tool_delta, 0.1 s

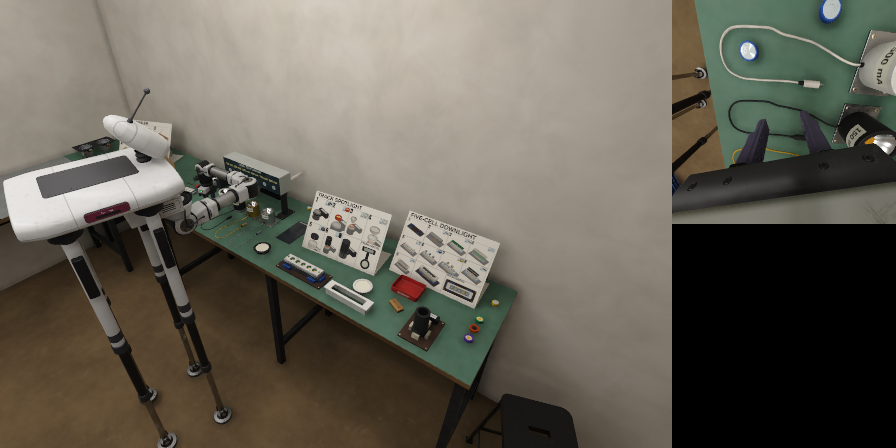R -705 1152 1860, 0 100 -1, 31 1 95, 45. Base. Camera 1247, 0 57 82, 100 0 0

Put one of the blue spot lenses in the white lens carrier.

R543535501499500502500 B500500500
